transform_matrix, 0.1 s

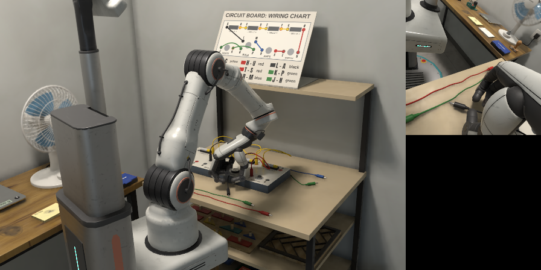R 433 180 779, -10 -10 -99, -73 68 0, 7, tips 25 47 154, 25 88 156, 9 62 105, -14 57 93, -31 55 84. Camera -537 -967 1519, 56 75 -34, 79 -61 -5
matrix: -0.675 -0.732 -0.096 0.433 -0.724 0.682 -0.104 0.180 0.142 0.000 -0.990 0.779; gripper: 0.007; thumb: 0.025 0.047 0.154; index: 0.025 0.088 0.156; middle: 0.009 0.062 0.105; ring: -0.014 0.057 0.093; little: -0.031 0.055 0.084

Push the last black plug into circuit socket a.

matrix: -0.677 -0.730 -0.099 0.440 -0.722 0.684 -0.104 0.188 0.144 0.001 -0.990 0.782; thumb: 0.025 0.046 0.155; middle: 0.008 0.062 0.106; little: -0.030 0.055 0.085
